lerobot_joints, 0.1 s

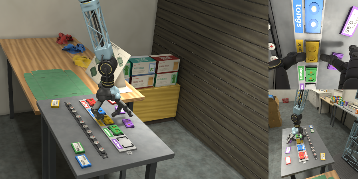R joints 25 74 -6 87 26 16 -36, 670 -341 33, 7 -2 -100, 96 -27 7, 39, tips 0 -32 158, 30 113 166, 0 30 160, -30 113 166. Torso joints 878. Camera -317 -1491 846, 65 65 -39, 73 -68 10
{"j1.pos": 25.0, "j2.pos": 74.4, "j3.pos": -6.2, "j4.pos": 87.3, "j5.pos": 25.7, "j6.pos": 15.8, "j7.pos": -35.6, "grip.pos": 25, "thumb_x.pos": 0.0, "thumb_y.pos": -32.4, "thumb_z.pos": 157.7, "index_x.pos": 30.3, "index_y.pos": 113.4, "index_z.pos": 165.9, "middle_x.pos": 0.0, "middle_y.pos": 29.5, "middle_z.pos": 160.1, "ring_x.pos": -30.3, "ring_y.pos": 113.5, "ring_z.pos": 165.9, "t1.pos": 878.4}

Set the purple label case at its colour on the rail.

{"j1.pos": 23.7, "j2.pos": 75.5, "j3.pos": -9.3, "j4.pos": 81.5, "j5.pos": 26.3, "j6.pos": 22.2, "j7.pos": -31.8, "grip.pos": 27, "thumb_x.pos": 0.0, "thumb_y.pos": -32.5, "thumb_z.pos": 157.8, "index_x.pos": 30.3, "index_y.pos": 123.0, "index_z.pos": 158.3, "middle_x.pos": 0.0, "middle_y.pos": 31.0, "middle_z.pos": 160.1, "ring_x.pos": -30.3, "ring_y.pos": 123.0, "ring_z.pos": 158.3, "t1.pos": 878.1}
